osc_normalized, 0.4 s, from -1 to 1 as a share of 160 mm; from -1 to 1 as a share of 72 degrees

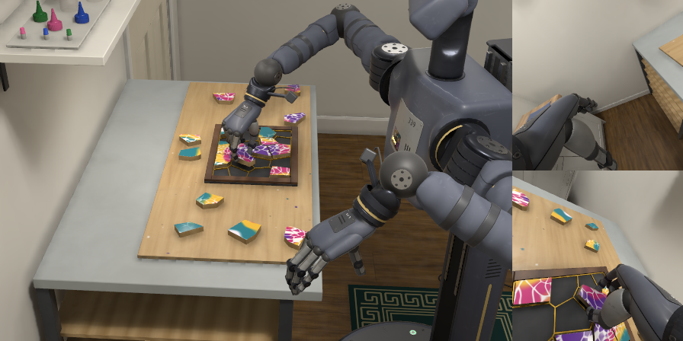R 431 -318 890, 0 0 -100, 84 54 0, 19, tips 15 23 124, 15 69 125, 6 45 62, -10 42 56, -22 41 51. L 421 384 1079, 0 0 -100, -100 0 0, 96, tips 15 12 123, 21 -106 124, 4 -106 125, -13 -107 122, -28 -104 102. Base. Camera 726 1244 1867, -17 -82 -54, -98 20 1

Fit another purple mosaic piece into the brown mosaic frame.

[0.010, -0.004, -0.051, 0.000, 0.000, 0.000, 0.92, 0.000, 0.000, 0.000, 0.000, 0.000, 0.000, 0.000, 0.000, 0.000, 0.000, 0.000, 0.000, 0.000, 0.000, 0.000, 0.000, 0.000, 0.000, 0.000, 0.000, 0.000, -1.00, 0.000, 0.000, 0.000, 0.000, 0.000, 0.000, 0.000, 0.000, 0.000, 0.000, 0.000, 0.000, 0.000, 0.000, 0.000, 0.000, 0.000, 0.000]
